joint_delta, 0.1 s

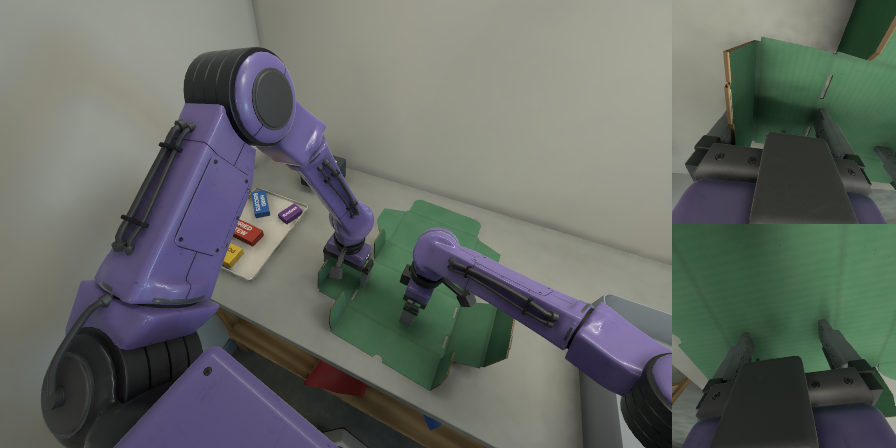R joints 83 1 75 71 -67 -87 3, 484 70 15, 0 0 -100, 100 7 0, 92. L joints 128 11 7 107 -27 -29 38, 464 249 16, 0 2 -100, 6 -100 -2, 92. Torso joints 751. Base. Head 34 49. Camera 111 44 664, 55 37 -75, 56 -83 0

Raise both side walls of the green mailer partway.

R493498496494491508496499 L525488501506514471512499 T499 B500500500 E499500
